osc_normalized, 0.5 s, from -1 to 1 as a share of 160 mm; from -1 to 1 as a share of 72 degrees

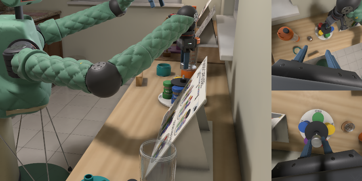R 779 -395 171, 0 1 -100, 5 100 1, 33. L 711 -170 405, 25 -33 -91, -80 -61 0, 61. Camera 306 -1675 575, 18 91 -36, 98 -20 0

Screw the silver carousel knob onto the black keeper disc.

[0.000, -0.006, -0.076, 0.000, 0.000, 0.000, 1.00, 0.003, 0.000, -0.002, 0.000, 0.000, 0.000, -0.10]
